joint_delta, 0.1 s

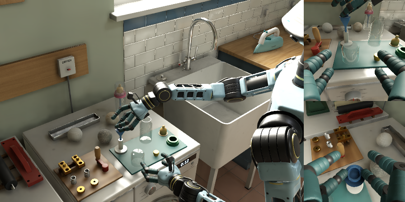R joints 51 8 -53 66 49 -41 82, 660 70 1003, 57 60 -56, 73 -68 0, 44, tips 19 -30 131, 19 30 131, -19 20 131, -19 -19 131. L joints -28 12 -7 116 -110 19 -154, 459 131 932, 86 -46 -20, -47 -88 1, 75, tips 19 46 131, 19 -46 131, -19 -46 131, -19 46 131. Torso joints 787. Base. Camera 67 909 1785, 39 -74 -55, -87 -49 3

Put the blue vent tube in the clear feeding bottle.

R500500500500500500500501t500500500i500500500m500481493r500519493 L500500500500500500500501t500500500i500499500m500499500r500501500
